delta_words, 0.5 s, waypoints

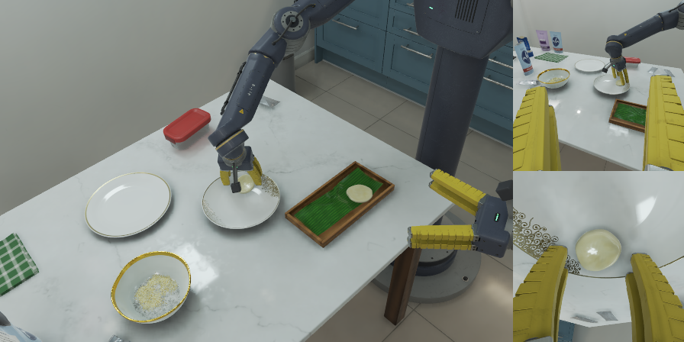R -136 945 959, 4 95 32, -99 0 10, 75. L 241 654 558, -86 7 51, 50 -13 86, 110. Camera 986, -7 69 72, 100 10 0

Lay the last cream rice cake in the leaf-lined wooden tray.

R down 15 tipaway 1 close 1
